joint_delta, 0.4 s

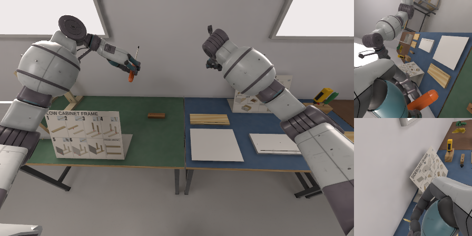R joints 76 30 -53 91 24 -99 132, 881 -179 1199, 60 29 -74, 22 -95 -20, 0, tips 24 48 133, 28 65 136, 9 55 84. L joints 65 45 -27 90 96 -82 -83, 758 264 1234, 54 -19 -82, 23 97 -8, 19, tips 23 -40 152, 34 -80 154, 8 -80 154. Torso joints 555. Base. Head 2 46. Camera 127 2 1536, 70 3 -72, 4 -100 0

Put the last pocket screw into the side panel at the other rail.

Rt500502499i500498499m500500500 L500500500500500500500485t500482494i498507498m500509496 B481542496
